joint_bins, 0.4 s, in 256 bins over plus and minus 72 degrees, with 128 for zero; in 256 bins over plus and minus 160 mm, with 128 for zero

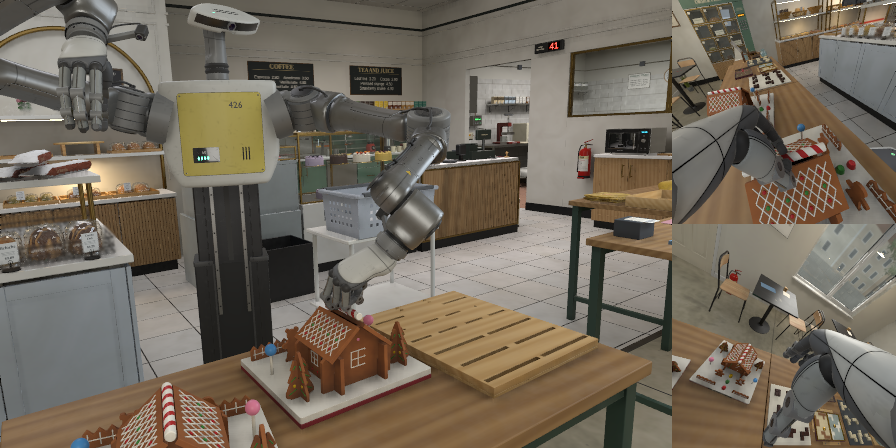R joints 87 70 -55 106 -104 87 -124, 603 -200 1323, 0 0 -100, 100 0 0, 104, tips 9 -10 133, 25 112 135, 7 113 135, -11 113 131. L joints 63 54 -77 83 127 -55 -42, 603 197 957, -40 -14 -91, -33 94 0, 0, tips 18 -39 122, 19 -62 123, 7 -48 69, -11 -45 62. Torso joints 861. Base. Camera 1492 -14 1298, -96 22 -19, 23 97 -4

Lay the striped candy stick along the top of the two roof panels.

128 128 128 128 128 128 128 255 128 128 128 128 128 128 128 128 128 128 128 128 127 127 129 126 129 128 128 0 128 128 128 128 128 128 128 128 128 128 128 128 128 128 128 128
